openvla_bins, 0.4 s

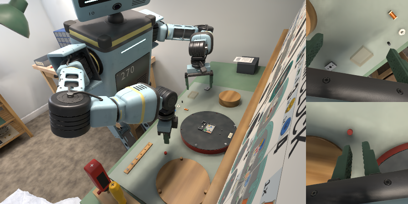R 60 153 754, 9 81 58, 22 -58 78, 19. L 248 -85 965, 18 81 56, -97 7 22, 110. Base. Camera 651, -18 -80 -57

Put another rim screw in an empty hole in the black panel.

63 147 124 111 38 55 44 128 128 128 128 128 128 254 128 128 128
